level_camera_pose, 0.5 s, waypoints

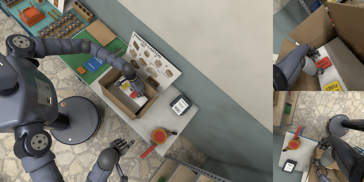R 64 797 -48, 69 57 43, -49 82 -30, 42, tips 15 18 124, 21 75 125, 4 75 125, -12 76 122, -28 78 109. L 116 985 275, -3 100 -6, -76 2 65, 45, tips 15 -16 124, 21 -75 126, 4 -76 125, -12 -77 122, -28 -73 110. Base. Camera 1969, 12 95 28, 99 -13 0
R516699238569557543451582470042t500500500i500500500m500500500r500500500l500500500 L529746319497600494424502565045t500500500i500500500m500500500r500500500l500500500 B500500500

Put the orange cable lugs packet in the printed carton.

Rm500499500 L525715321497600494424502565090t500522500i500477500m500477500r500477500l500473495
